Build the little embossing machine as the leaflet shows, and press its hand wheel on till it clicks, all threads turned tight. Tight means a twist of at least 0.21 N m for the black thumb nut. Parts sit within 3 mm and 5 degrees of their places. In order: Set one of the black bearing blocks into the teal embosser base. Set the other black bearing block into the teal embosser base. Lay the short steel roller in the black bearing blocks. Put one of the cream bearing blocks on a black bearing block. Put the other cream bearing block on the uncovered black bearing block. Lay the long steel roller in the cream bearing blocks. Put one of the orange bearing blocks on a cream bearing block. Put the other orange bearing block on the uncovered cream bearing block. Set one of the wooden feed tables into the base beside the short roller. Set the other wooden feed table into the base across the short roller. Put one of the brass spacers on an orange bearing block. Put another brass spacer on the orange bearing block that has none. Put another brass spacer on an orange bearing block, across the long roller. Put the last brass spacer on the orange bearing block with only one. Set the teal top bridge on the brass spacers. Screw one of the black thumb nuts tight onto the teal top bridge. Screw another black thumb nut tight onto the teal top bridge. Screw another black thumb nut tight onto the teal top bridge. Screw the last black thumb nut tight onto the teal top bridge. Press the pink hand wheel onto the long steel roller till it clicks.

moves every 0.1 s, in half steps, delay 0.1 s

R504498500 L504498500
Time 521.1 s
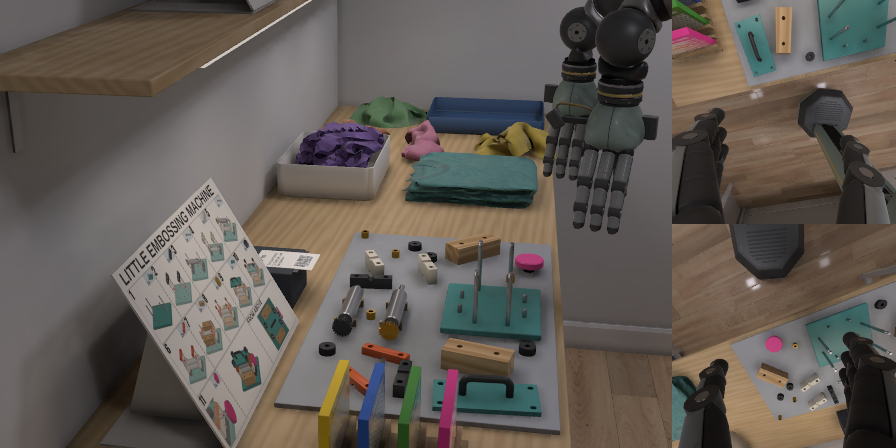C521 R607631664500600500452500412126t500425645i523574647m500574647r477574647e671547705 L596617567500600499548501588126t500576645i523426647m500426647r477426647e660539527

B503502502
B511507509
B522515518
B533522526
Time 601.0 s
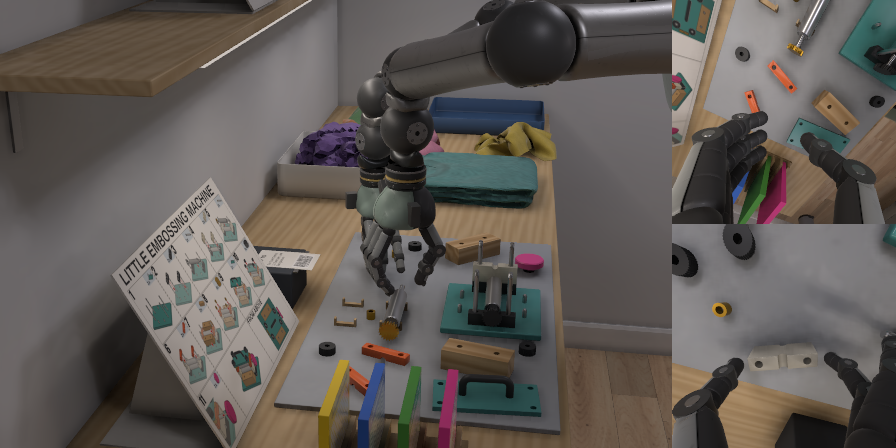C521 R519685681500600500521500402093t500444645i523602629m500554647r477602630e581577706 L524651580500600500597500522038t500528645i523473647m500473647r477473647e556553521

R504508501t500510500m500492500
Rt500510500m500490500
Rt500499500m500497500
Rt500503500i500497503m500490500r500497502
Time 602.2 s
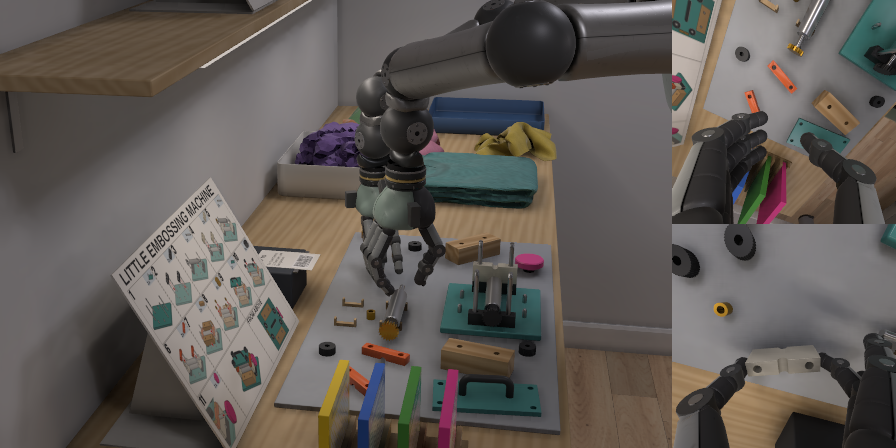C521 R519683681500600500521500402074t500452645i523590639m500544647r477588640e580577706 L524651580500600500597500522038t500528645i523473647m500473647r477473647e556553521

R510436491500482500500i500494503r500493504
R517418484500474500500i500494503
R525408467500470500500i500495503r500494503e497434515
R536416452500470500500i500495502e497428507
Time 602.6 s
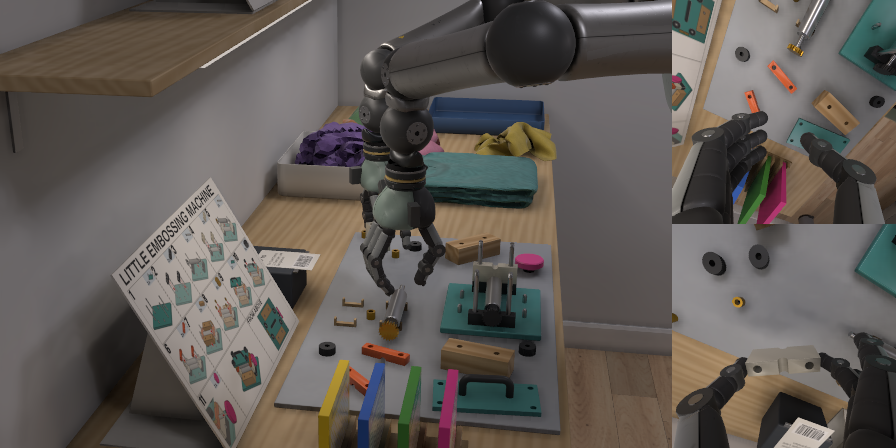C521 R521668679500600500536500407074t500453645i523582643m500544647r477582643e581569711 L524651580500600500597500522038t500528645i523473647m500473647r477473647e556553521

R541434447500470498500e493434496
R541456449500472498500e495450487
R539470448500470498500
R542476443500466498500
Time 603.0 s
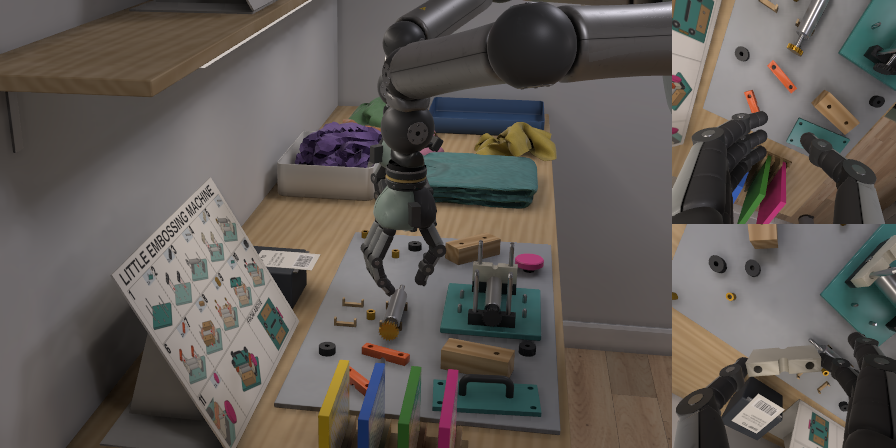C521 R529656667500600500556500417074t500453645i523578645m500545647r477579645e581554712 L525651580500600500597500522038t500528645i523473647m500473647r477473647e556553520

R546480436500464500500
R553486428500464500500
R557490421500466500500
R560494416500466498500
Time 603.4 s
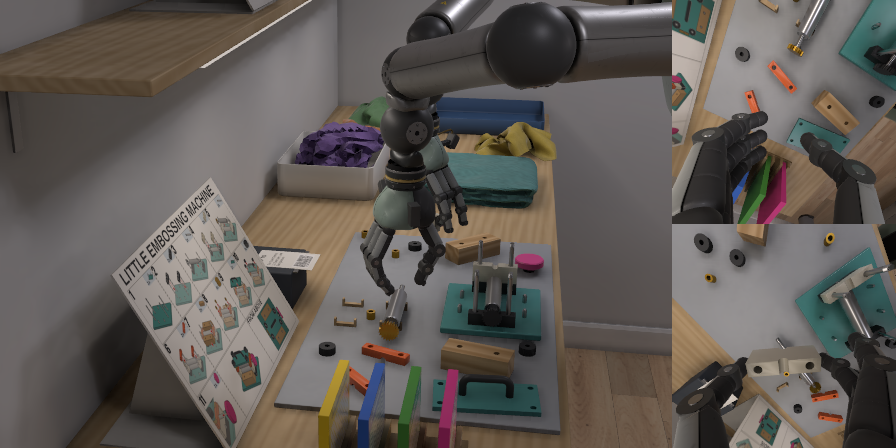C521 R539652652500600500576500435074t500453645i523578645m500545647r477579645e579551708 L524651580500600500597500522038t500528645i523473647m500473647r477473647e556553520

R559498418500466498500
R554500425500466500500
R550500433498466500500
R546500442498466499500
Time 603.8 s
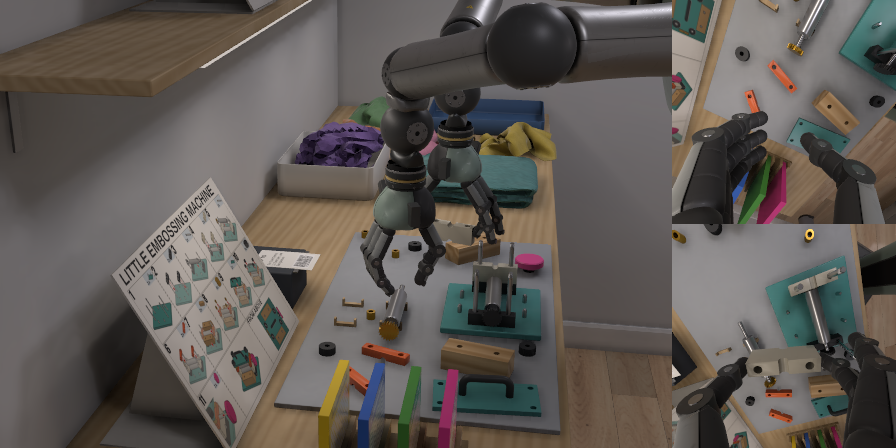C521 R551652635500600500590500457074t500453645i523578645m500545647r477579645e576551699 L524651580500600500597500522038t500528645i523473647m500473647r477473647e556553520

R542502445500470500500e489496453
R541504447500476500500
R539506448500486500500
R537508450500494500500
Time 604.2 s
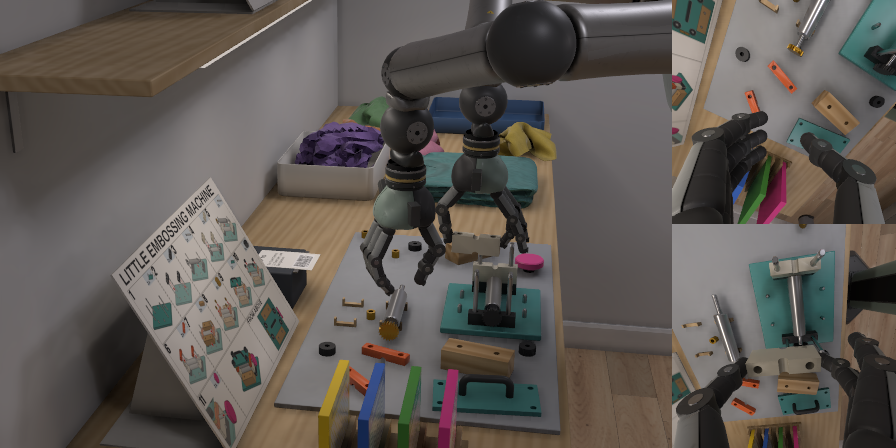C521 R559652624500600500597500475074t500453645i523578645m500545647r477579645e573550689 L524651580500600500597500522038t500528645i523473647m500473647r477473647e556553521

R528506463500496500500
R519506477
R510506491498498500500
R508506498
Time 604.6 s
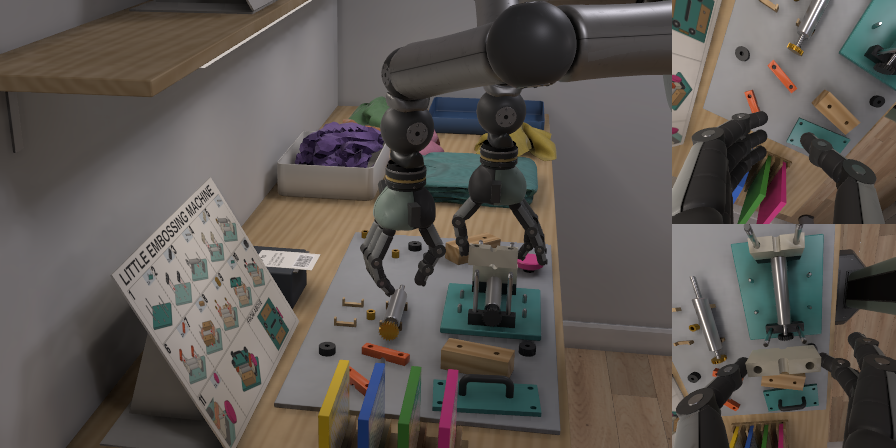C521 R565655614500600500598500479074t500453645i523578645m500545647r477579645e572553681 L524651580500600500597500522038t500528645i523473647m500473647r477473647e556553521

hold
R502500500
hold
hold
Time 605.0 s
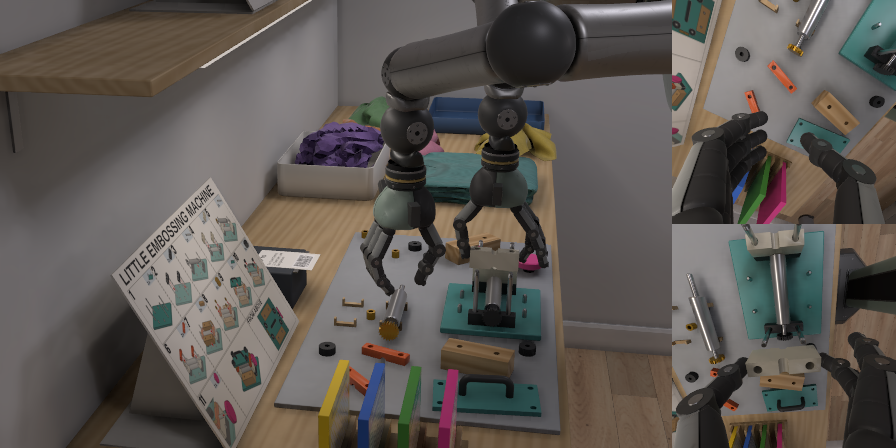C521 R565655614500600500598500479074t500453645i523578645m500545647r477579645e572553681 L524651580500600500598500522038t500528645i523473647m500473647r477473647e556553521

hold
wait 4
R503498503
hold
hold
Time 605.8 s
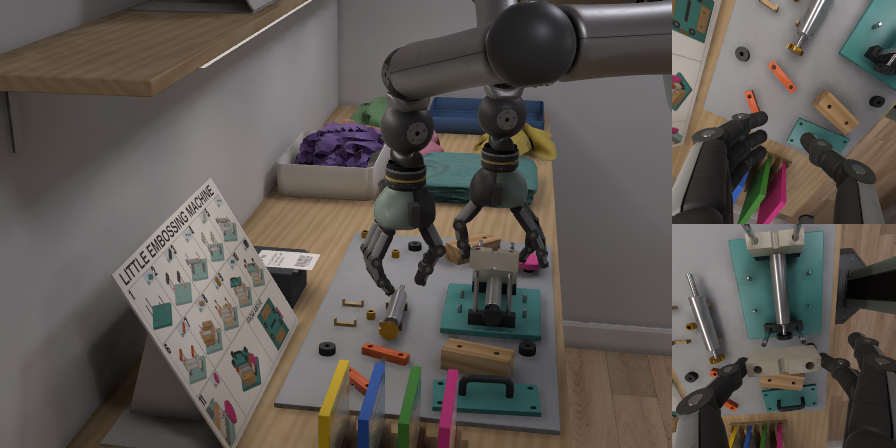C521 R565655614500600500598500479074t500453645i523578645m500545647r477579645e572553681 L524651580500600500597500522038t500528645i523473647m500473647r477473647e556553521

hold
R503500503
R503502505
R506504507
R507504511
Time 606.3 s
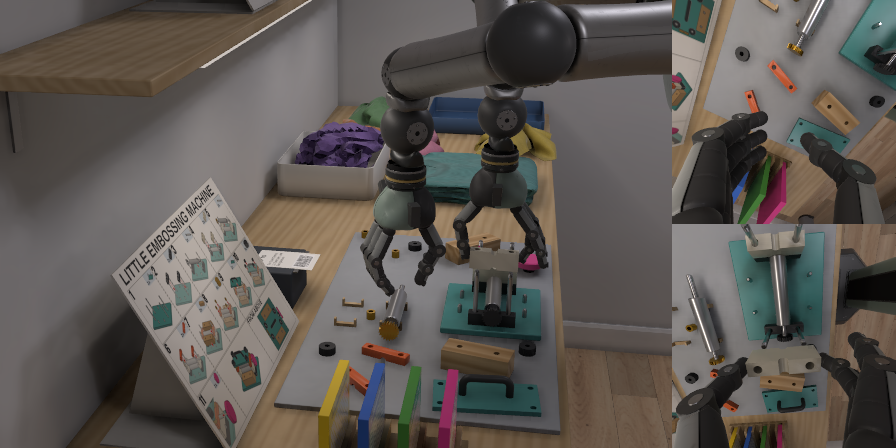C521 R565656615500600500598500479074t500453645i523578645m500545647r477579645e572554682 L524651580500600500597500522038t500528645i523473647m500473647r477473647e556553521

R505504511502500500500
R504504509
R503506505
R503508503
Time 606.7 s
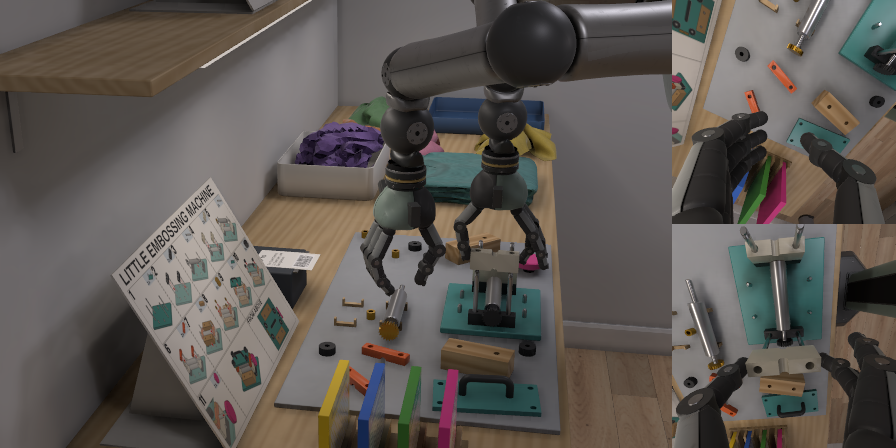C521 R566657617500600501598500479074t500453645i523578645m500545647r477579645e572554682 L524651580500600500597500522038t500528645i523473647m500473647r477473647e556553521

R503510503
R503510503
R502508501
R502506501
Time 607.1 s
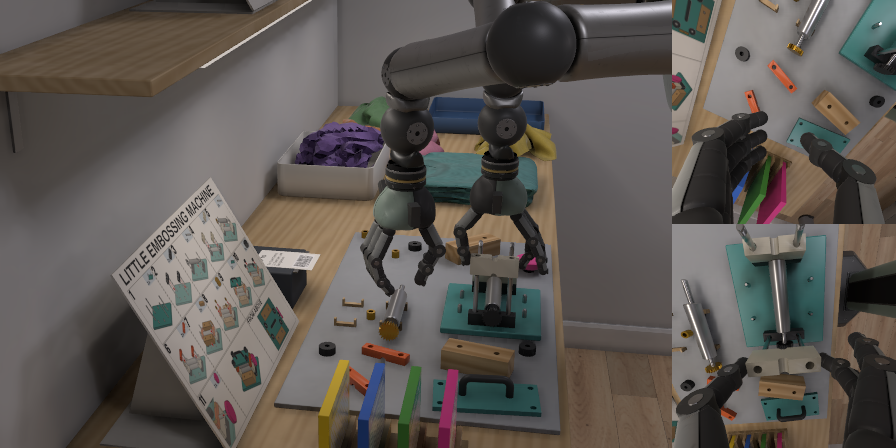C521 R566660617501600501598500479074t500453645i523578645m500545647r477579645e572556682 L524651580500600500597500522038t500528645i523473647m500473647r477473647e556553521

R502506501
hold
hold
hold
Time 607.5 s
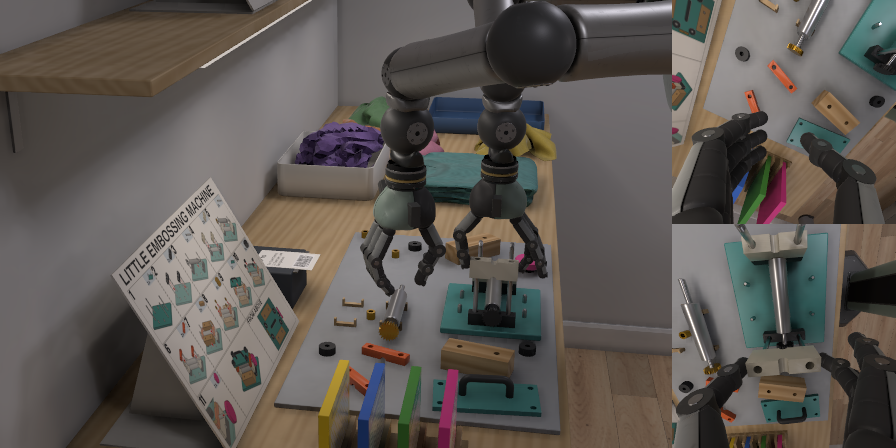C521 R566661617500600501598500479074t500453645i523578645m500545647r477579645e572557682 L524651580500600500597500522038t500528645i523473647m500473647r477473647e556553521

R505506503
R503516503
R502530501
R502542501
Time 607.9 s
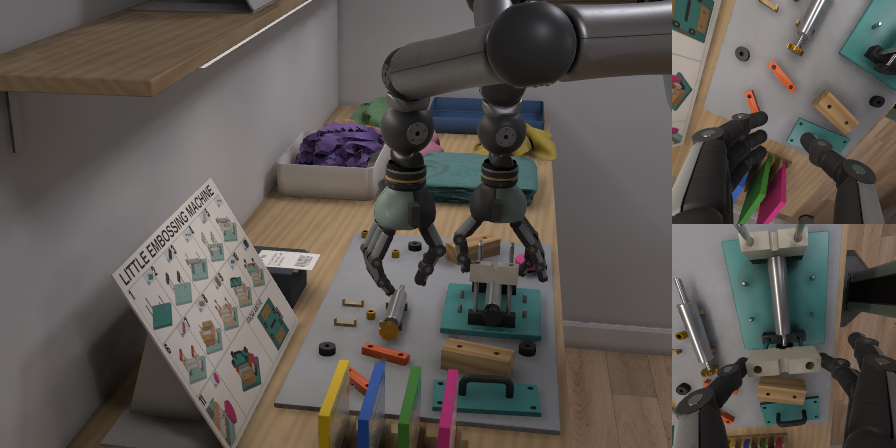C521 R566663617500600501598500479074t500453645i523578645m500545647r477579645e572558682 L524651580500600500597500522038t500528645i523473647m500473647r477473647e556553521

R503548503
R503548503
R502536501
R503524503
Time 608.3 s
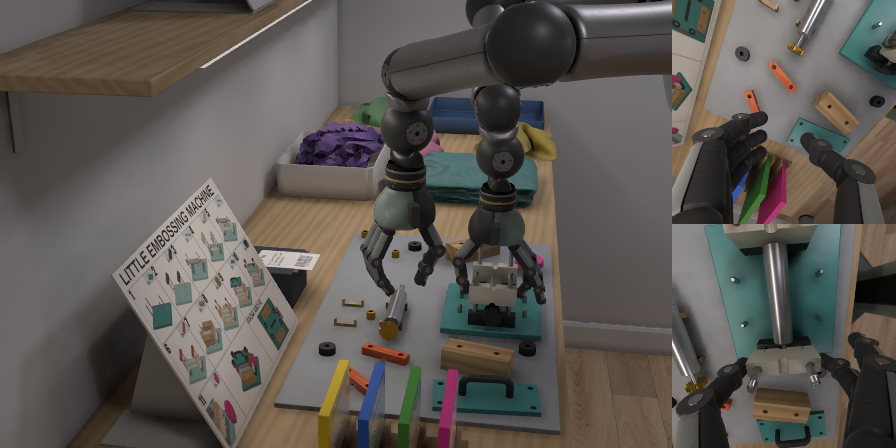C521 R566673617501600501598500479074t500453645i523578645m500545647r477579645e573565680 L524651580500600500597500522038t500528645i523473647m500473647r477473647e556553521

R503516503
R502510501
hold
hold
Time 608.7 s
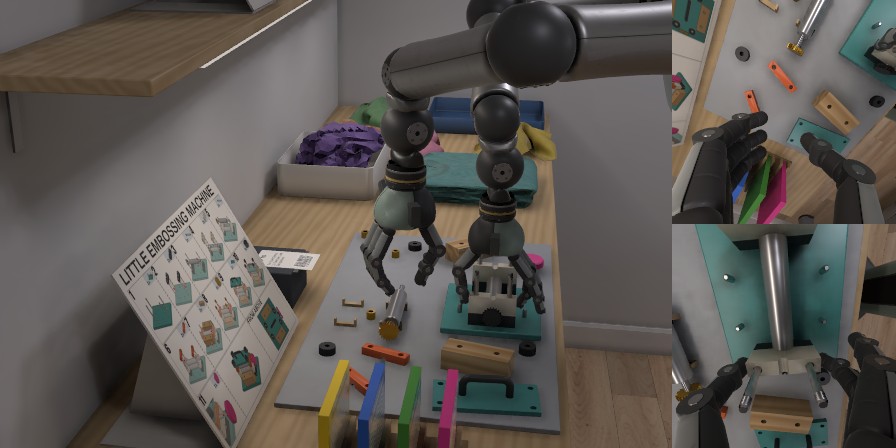C521 R566677617501600501598500479074t500453645i523578645m500545647r477579645e573568679 L524651580500600500597500522038t500528645i523473647m500473647r477473647e556553521

Rt500513500m500481498r500499500 L502490501500508502500t500502500i500498500m500499500r500499500
Rt500504500m500493500 L503480503500518502500m500498500r500498500
Rt500499500m500501500r500501500 L503468514500534502500t500502500
Rr500501500 L504458524499548502500e494460520
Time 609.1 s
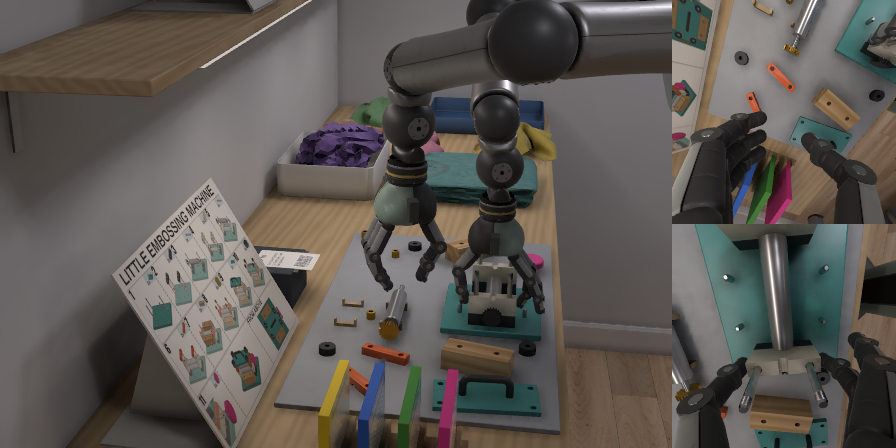C521 R566677617501600501598500479075t500452645i523578645m500545647r477578645e573568679 L524649580499600501599501513040t500529645i523472647m500472647r477472647e556552520

Re500494498 L505458538499552504500e491456531
R503496503t500499500m500501500 L505464548499552504500e488470536
R502484501 L504478542499552502500e488480536
R502466501 L504486534497558503500
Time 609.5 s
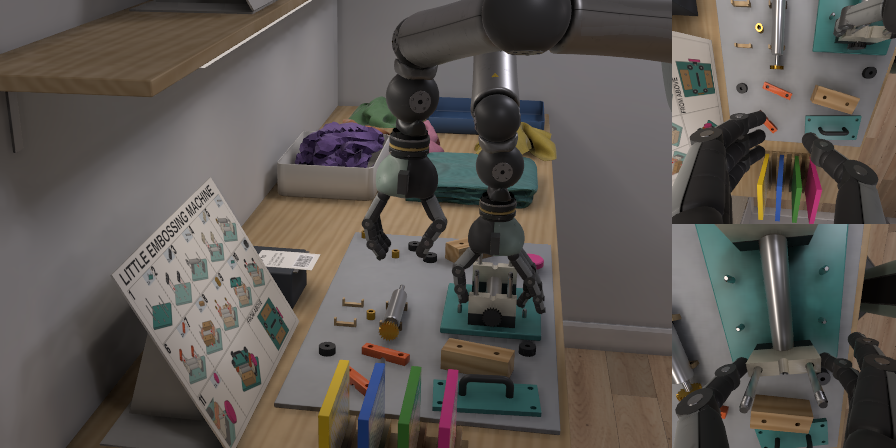C521 R566677617500600501598500479079t500451645i523578645m500547647r477579645e573567679 L525641589496600501596504473041t500530645i523471647m500471647r477471647e554544525

R502440501 L504490534497564505500
R503422503t500497500i500502499m500502500r500501499 L506490542497570507500
R503430514498498499500t500489501i500512494m500509500r500512493 L506492550497574505500
R505450532497494497500t500484500i500517491m500514500r500516490 L506494558495576505500e487484550
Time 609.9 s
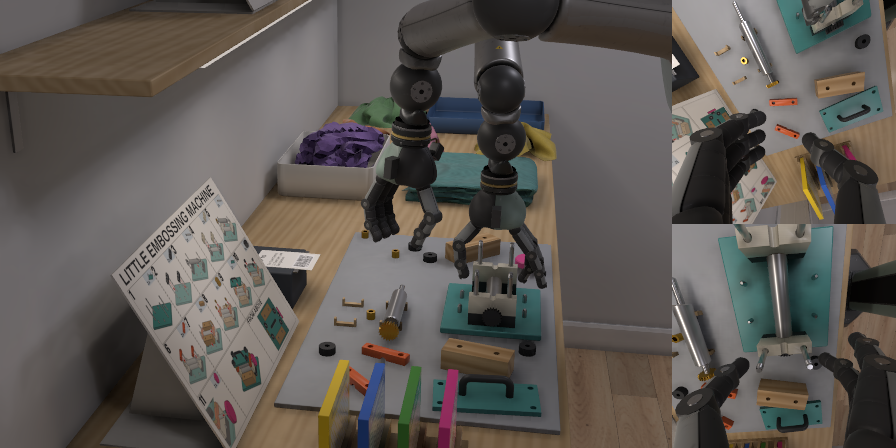C521 R566664617500600500598500479081t500449645i523579644m500548647r477580644e572560682 L525639597493600502572506430041t500530645i523471647m500471647r477471647e553541531

R505476563495488497500t500484501m500516500r500516490 L505500563494574508500e487484559
R505492591491482496500t500486500i500512491m500512500r500512492 L505504567494574508500e488490560
R507498607491480496500t500491499r500509493 L506510560493574506500e491494556
R508498613491478496500t500496499 L505514554493574506500
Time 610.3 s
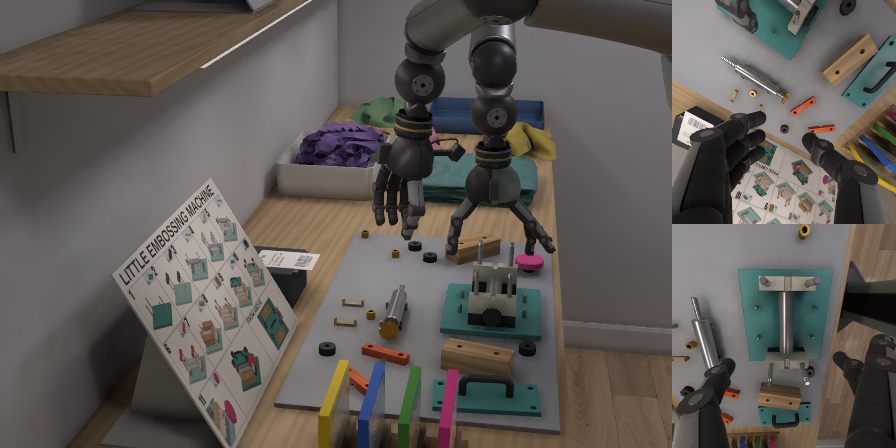C521 R566659632503600496599497490117t500431646i523596635m500566647r477599633e575554697 L525640610490599502523505403041t500530645i523471647m500471647r477471647e550538543

R510498611489478496500t500500499i500503498e553490611 L504518544494572508500
R509500609489478496500r500504497e560488607 L504524536492572508500
R509500607489478496500t500501500i500504497e564490598 L506530534489574507500
R505500610487476497500t500501500i500505496r500503497e568490589 L505538532489574507500
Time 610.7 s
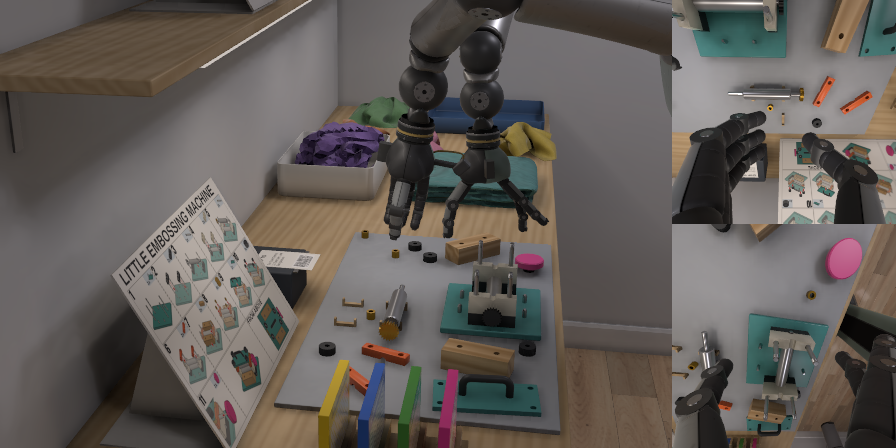C521 R568659657506599489600494507119t500431645i523598633m500567647r477601631e586552722 L525645620486599503468498405041t500530645i523471647m500471647r477471647e549538553

R505508610485472497500 L505546530490574509500
R507512607483470498500 L504550524490574509500
R505514598483470498500 L503554520489574507500e495542530
R504516585484470500500e548516540 L504554516487572507500e494554518
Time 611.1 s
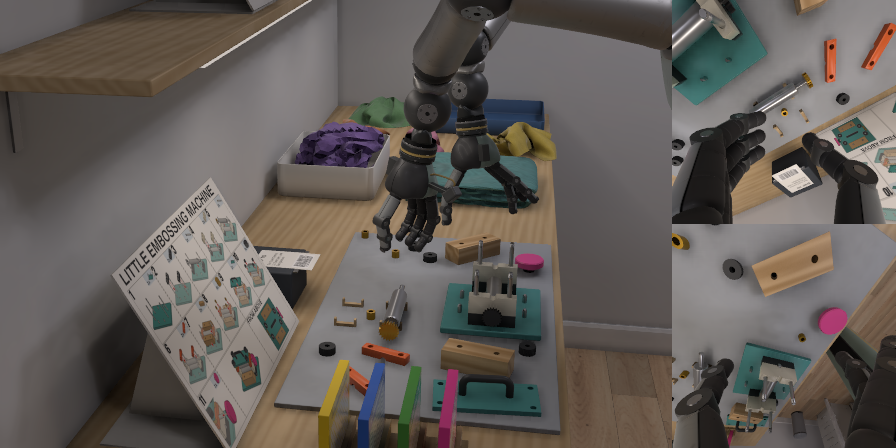C521 R569661681512597479596494528118t500431645i523602630m500567647r477603629e602551740 L526655626482598503422488438041t500530645i523471647m500471647r477471647e548540564

R502524580488478501500e542526531 L502558510488572509500e494556518
R504532577494486501500 L504558507488570509500e496558509
R505542565494488501500 L505556503487564507500e497556507
R503548549494488501500e509540504 L502548500489554507500e497550505
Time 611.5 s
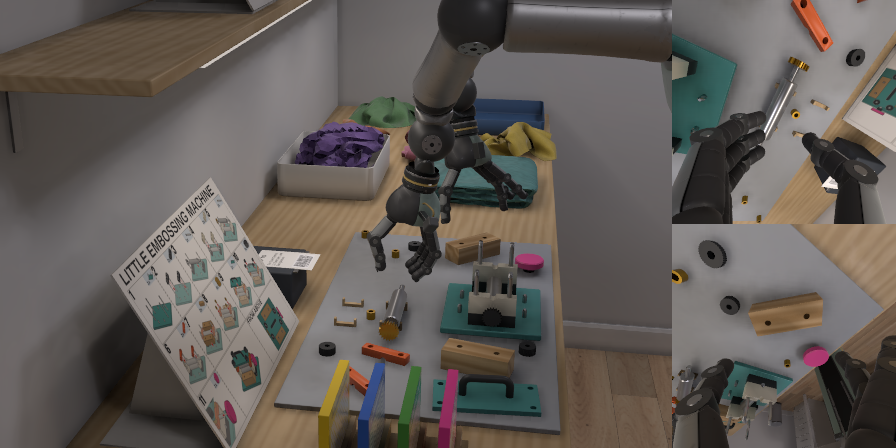C521 R570668699515595473590498543118t500431645i523602629m500567647r477603629e612555748 L526668629479598504403480487041t500530645i523471647m500471647r477471647e547552567

R503544530496490501500 L502536500493540506500
R503534512496494501500 L501526498495528505500
R500518500 L503516497497520503500
R502510500500498500500 L503510497496514501500
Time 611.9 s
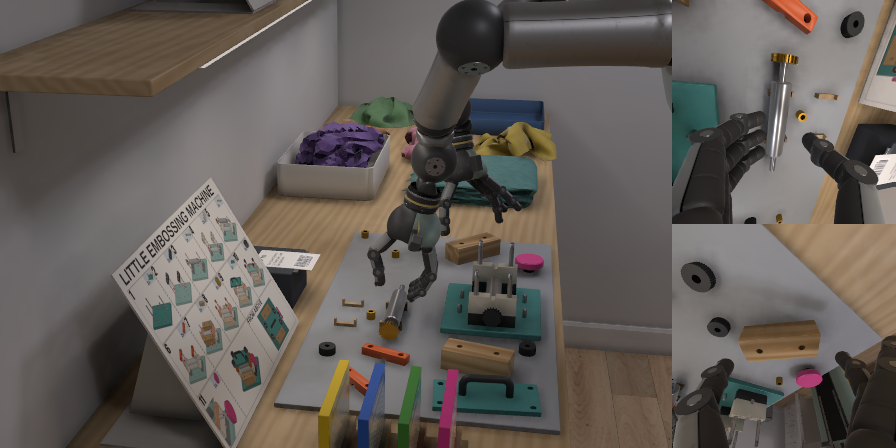C521 R570677705517594470587500549118t500431645i523602629m500567647r477603629e613561749 L526676629477597505404476516041t500530645i523471647m500471647r477471647e547559568

R501504498 L502506500498508500500
hold
hold
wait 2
L501498496
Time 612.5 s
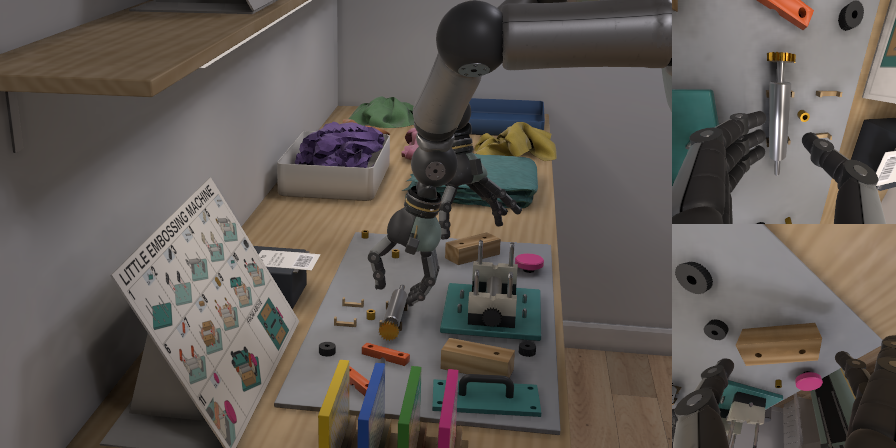C521 R570678705517594470587500549118t500431645i523602629m500567647r477603629e613562748 L526678629477597505405476521041t500530645i523471647m500471647r477471647e547559570

R501496496 L501498494
R501496494 L501498494
hold
hold
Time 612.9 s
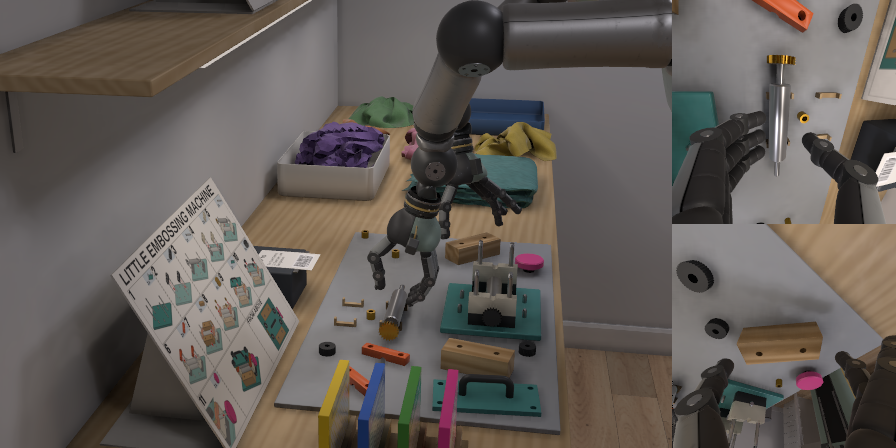C521 R570678704517594470587500549118t500431645i523602629m500567647r477603629e612562748 L526677628477597505405476521041t500530645i523471647m500471647r477471647e547559569

L501498498
hold
L501504496500498502500
L501514496500496502500
L503524495500496500500
L503530497e502534501
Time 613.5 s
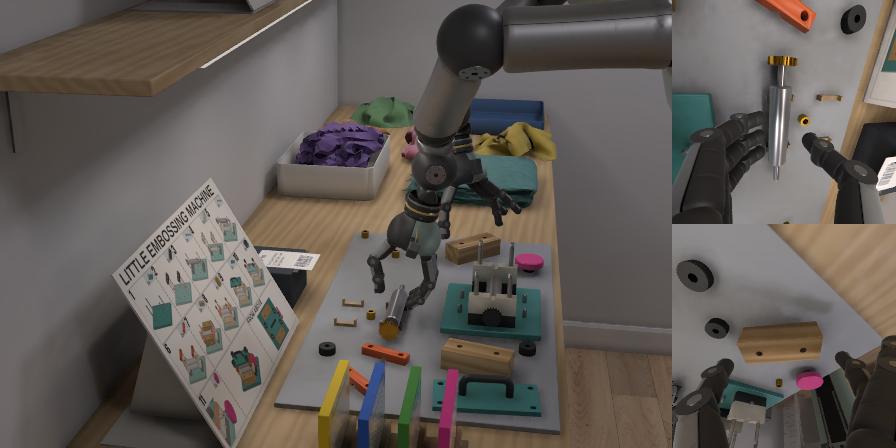C521 R570678704517594470587500549118t500431645i523602629m500567647r477603629e612562748 L526680628476597504405476520041t500530645i523471647m500471647r477471647e547561569

L503530497502498500500e503540493
L501524498t500499500i500501500m500502500r500502500e503534495
L501516498t500496500i500505500m500505500r500505500e502520501
L501510498t500492500i500508500m500508500r500509500e502514501
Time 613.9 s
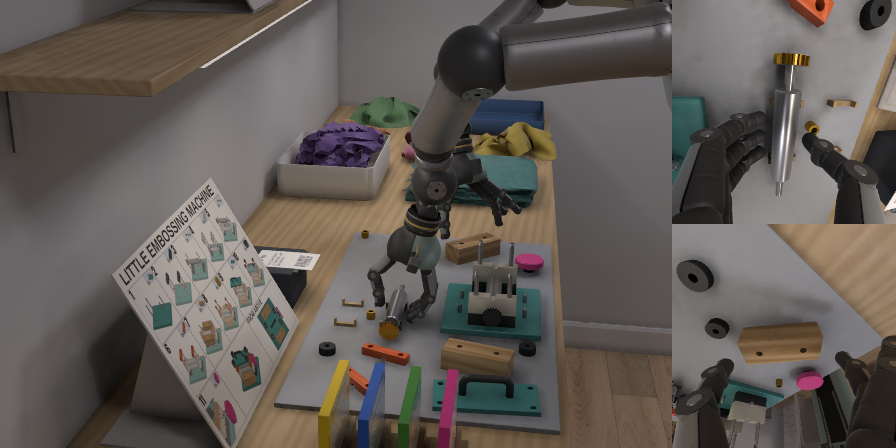C521 R570678704517594470587500549118t500431645i523602629m500567647r477603629e612562748 L526686628477597504405476518041t500530645i523471647m500472647r477472647e547567568

Lt500490500i500510500m500511500r500511500
Lt500489500i500511500m500512500r500512500
Li500510500m500506500r500506500
Lt500497499i500501499m500502499r500503499
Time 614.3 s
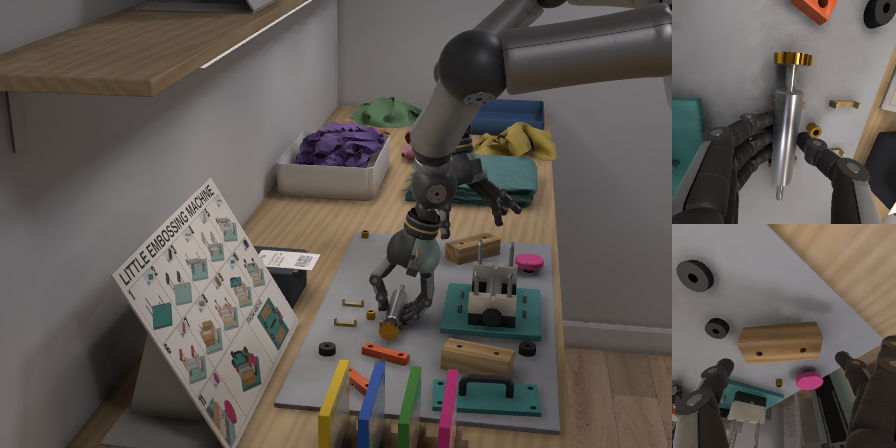C521 R570678704517594470587500549118t500431645i523602629m500567647r477603629e612562748 L526687628476597505405476518024t500523645i523481647m500481648r477481648e548569568

Lt500486494i500506497m500507496r500508496
Lt500475488i500511495m500513494r500514494
Lt500470485i500515494m500516494r500516493
Lr500516494
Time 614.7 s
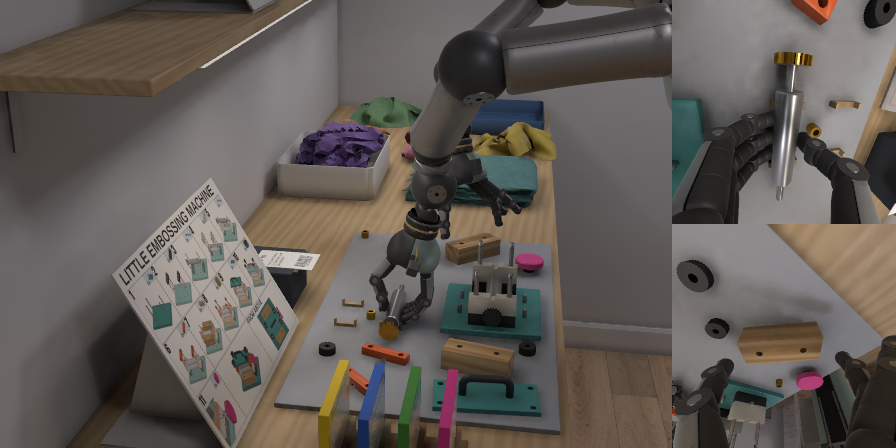C521 R570678704517594470587500549118t500431645i523602629m500567647r477603629e612562748 L526687628476597505405476518022t500522645i523482646m500482646r477482647e548569568

L503492497
L503480497
L503458497
L504428499
L512402499
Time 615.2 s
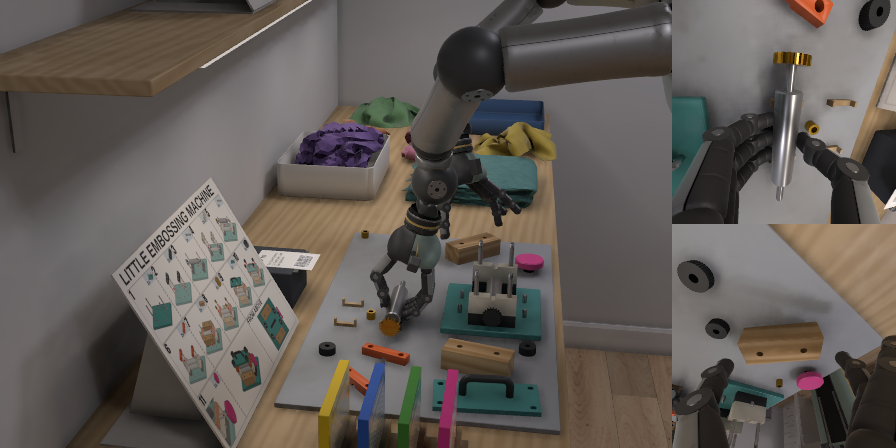C521 R569678704517594470587500549118t500431645i523602629m500567647r477603629e612562748 L526685628477597505405476518021t500521644i523482646m500482646r477482647e547567567

L529396501
L548404501e499442496
L569424504e502452508
L586444506e503468520
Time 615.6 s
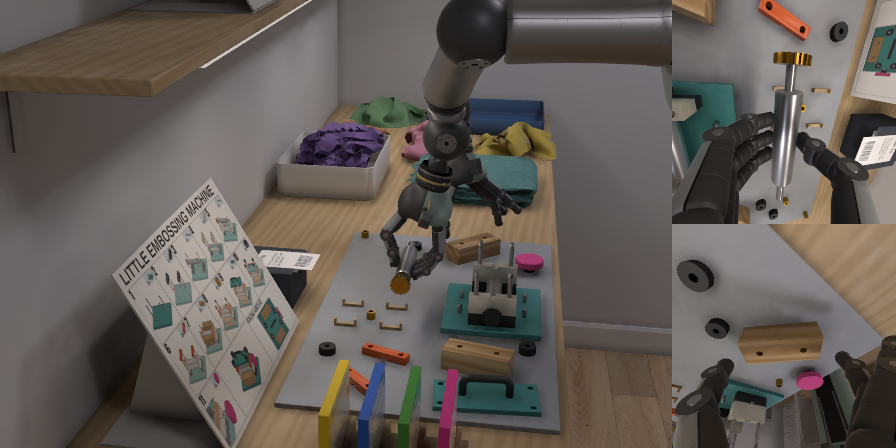C521 R570678704517594470587500549118t500431645i523602629m500567647r477603629e613562748 L532664628476597505405476518021t500521644i523482646m500482646r477482647e546554564

L598466508e504484534
L605484508e504498544
L605494508e506508550
L596496508e509504553
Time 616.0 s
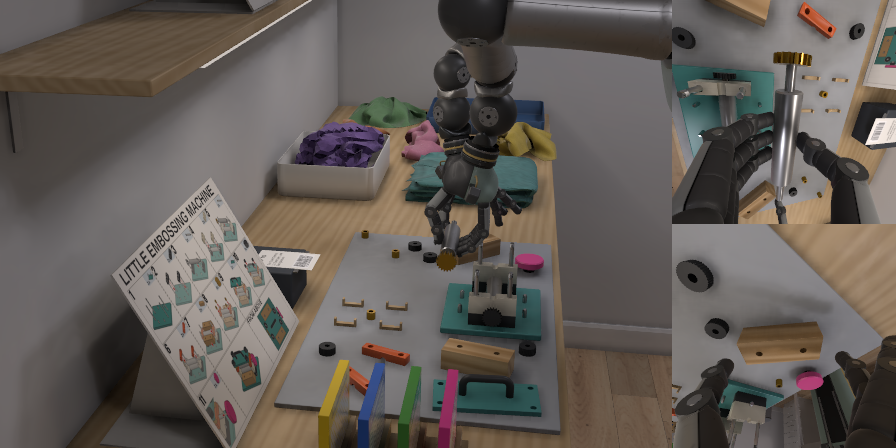C521 R570678704517594470587500549118t500431645i523602629m500567647r477603629e612562748 L549656630476597504405476518021t500521644i523482646m500482646r477482647e547549569

L577496504e510498549
L552502502e510492541
L529520499
L509536496
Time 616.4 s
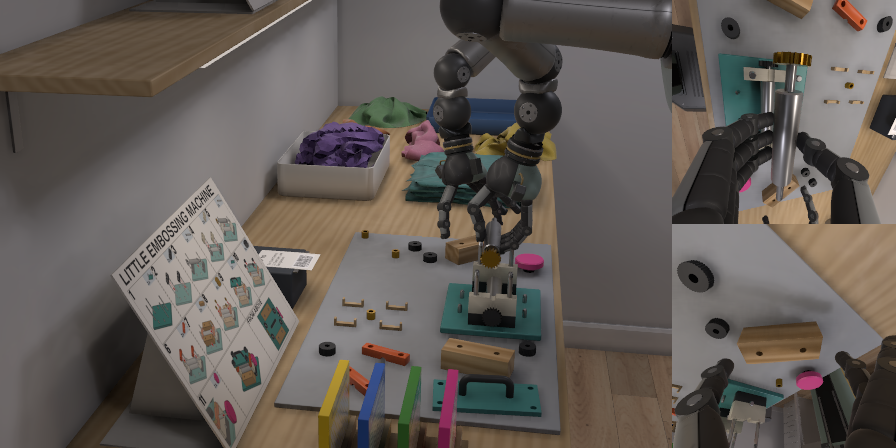C521 R570677704517594470587500549118t500431645i523602629m500567647r477603629e613562748 L569656633476597505405475518021t500521644i523482646m500482646r477482647e549549580

L501544496
L501544498
L501532498
L504518499
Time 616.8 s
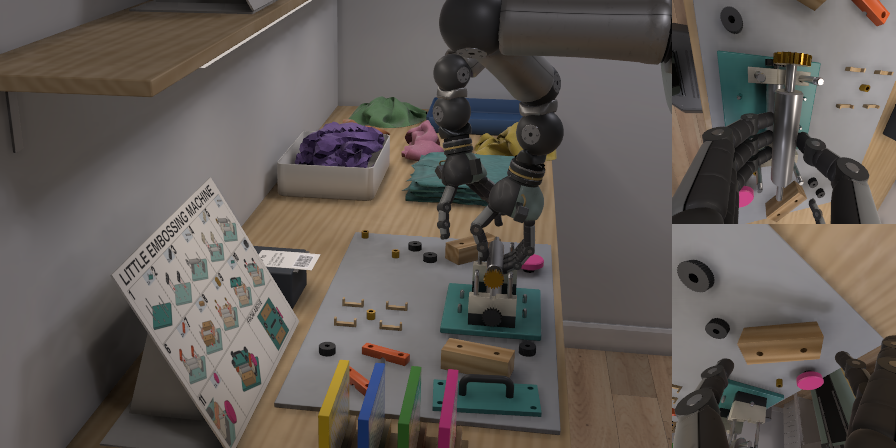C521 R570678704517594470587500549118t500431645i523602629m500567647r477603629e612563748 L569665632476597504405476518021t500521644i523482646m500482646r477482647e549557582

L504506499
L503502497
hold
hold
